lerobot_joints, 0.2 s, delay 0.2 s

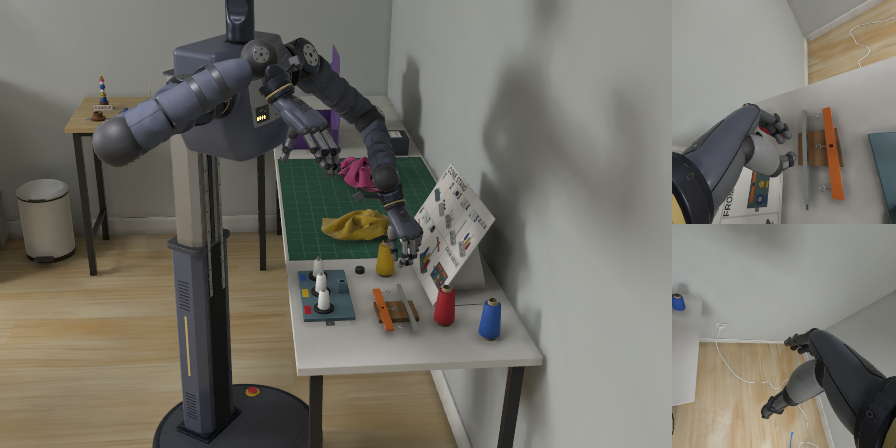R joints 88 78 -56 126 -98 91 -134, 439 -321 1359, 0 0 -100, 100 0 0, 96, tips 15 -12 123, 21 106 124, 4 106 125, -13 107 122, -28 104 102. L joints 27 47 -65 110 23 -49 38, 447 145 935, -1 0 -100, -88 48 1, 19, tips 15 -30 124, 24 -64 125, 7 -64 125, -10 -40 66, -21 -39 59. Torso joints 903. Base. Camera 1179 -1570 1903, -43 80 -42, 87 49 2
{"right_j1.pos": 88.3, "right_j2.pos": 78.2, "right_j3.pos": -55.7, "right_j4.pos": 126.5, "right_j5.pos": -98.1, "right_j6.pos": 91.4, "right_j7.pos": -134.1, "right_grip.pos": 100, "right_thumb_x.pos": 15.0, "right_thumb_y.pos": -12.0, "right_thumb_z.pos": 123.1, "right_index_x.pos": 21.1, "right_index_y.pos": 105.7, "right_index_z.pos": 124.2, "right_middle_x.pos": 4.0, "right_middle_y.pos": 106.3, "right_middle_z.pos": 125.3, "right_ring_x.pos": -12.5, "right_ring_y.pos": 106.7, "right_ring_z.pos": 121.6, "right_little_x.pos": -28.1, "right_little_y.pos": 104.4, "right_little_z.pos": 102.2, "left_j1.pos": 27.4, "left_j2.pos": 47.3, "left_j3.pos": -64.7, "left_j4.pos": 109.7, "left_j5.pos": 23.4, "left_j6.pos": -49.1, "left_j7.pos": 38.2, "left_grip.pos": 20, "left_thumb_x.pos": 15.5, "left_thumb_y.pos": -30.0, "left_thumb_z.pos": 123.6, "left_index_x.pos": 23.6, "left_index_y.pos": -64.3, "left_index_z.pos": 124.7, "left_middle_x.pos": 6.5, "left_middle_y.pos": -64.4, "left_middle_z.pos": 124.6, "left_ring_x.pos": -10.1, "left_ring_y.pos": -40.2, "left_ring_z.pos": 65.5, "left_little_x.pos": -21.2, "left_little_y.pos": -39.5, "left_little_z.pos": 59.2, "t1.pos": 902.9, "forward.pos": 0.0, "left.pos": 0.0, "turn_left.pos": 0.0}

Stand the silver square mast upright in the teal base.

{"right_j1.pos": 88.3, "right_j2.pos": 78.2, "right_j3.pos": -55.7, "right_j4.pos": 126.5, "right_j5.pos": -98.1, "right_j6.pos": 91.3, "right_j7.pos": -134.1, "right_grip.pos": 100, "right_thumb_x.pos": 14.9, "right_thumb_y.pos": -12.0, "right_thumb_z.pos": 123.1, "right_index_x.pos": 21.1, "right_index_y.pos": 105.6, "right_index_z.pos": 124.2, "right_middle_x.pos": 3.9, "right_middle_y.pos": 106.3, "right_middle_z.pos": 125.3, "right_ring_x.pos": -12.6, "right_ring_y.pos": 106.7, "right_ring_z.pos": 121.6, "right_little_x.pos": -28.2, "right_little_y.pos": 104.3, "right_little_z.pos": 102.2, "left_j1.pos": 17.3, "left_j2.pos": 37.5, "left_j3.pos": -56.9, "left_j4.pos": 105.3, "left_j5.pos": 2.8, "left_j6.pos": -63.2, "left_j7.pos": 61.6, "left_grip.pos": 25, "left_thumb_x.pos": 15.3, "left_thumb_y.pos": -27.1, "left_thumb_z.pos": 123.8, "left_index_x.pos": 23.6, "left_index_y.pos": -66.3, "left_index_z.pos": 125.0, "left_middle_x.pos": 6.5, "left_middle_y.pos": -66.4, "left_middle_z.pos": 124.8, "left_ring_x.pos": -9.9, "left_ring_y.pos": -40.6, "left_ring_z.pos": 65.8, "left_little_x.pos": -20.9, "left_little_y.pos": -39.5, "left_little_z.pos": 59.3, "t1.pos": 902.9, "forward.pos": 0.0, "left.pos": 0.0, "turn_left.pos": 0.0}
